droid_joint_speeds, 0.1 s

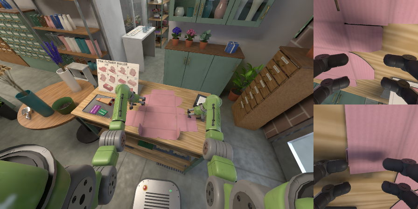R joints 12 12 47 38 49 -106 -70, 625 -246 9, 20 23 -95, -6 97 23, 44, tips 18 -30 131, 18 30 131, -18 30 131, -18 -30 131. L joints 8 12 47 45 48 -99 -70, 679 204 67, 40 -24 -89, 10 97 -22, 45, tips 19 30 131, 18 -30 131, -18 -30 131, -18 30 131. Torso joints 747. Base. Camera 111 7 730, 65 6 -76, 9 -100 0

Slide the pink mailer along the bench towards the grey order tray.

[-0.01, -0.01, 0.01, 0.00, 0.00, 0.00, 0.01, 0.65, 0.000, 0.000, 0.000, 0.000, 0.000, 0.000, 0.000, 0.000, 0.000, 0.000, 0.000, 0.000, 0.00, 0.00, 0.00, 0.00, 0.00, 0.00, 0.00, 0.64, 0.000, 0.000, 0.000, 0.000, 0.000, 0.000, 0.000, 0.000, 0.000, 0.000, 0.000, 0.000, 0.000, 0.000, 0.000, 0.00]
